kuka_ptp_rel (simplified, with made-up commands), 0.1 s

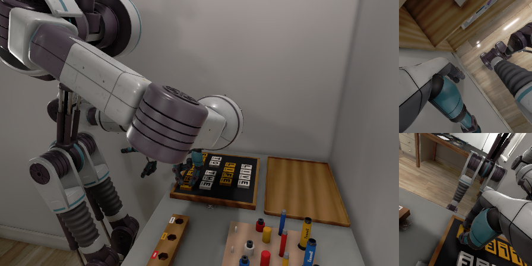R joints 84 27 -104 109 104 -86 -94, 377 -24 867, -1 -16 -99, -100 3 1, 6, tips 21 40 153, 24 76 155, 9 56 78. L joints -31 6 0 140 0 -110 0, 62 233 768, -77 10 -63, -63 -2 78, 119, tips 21 14 152, 30 -130 154, 6 -130 154. Torso joints 542. Base. Camera 603 -848 1374, -20 91 -36, 98 22 1

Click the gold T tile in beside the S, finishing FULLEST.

R: GRIP(0.0)
R: SET_thumb({thumb_x -0.4, thumb_y -8.5, thumb_z 1.5})
R: SET_index({index_x -1.4, index_y 8.5, index_z 2.0})
R: SET_middle({middle_x 0.0, middle_y -0.5, middle_z 5.1})
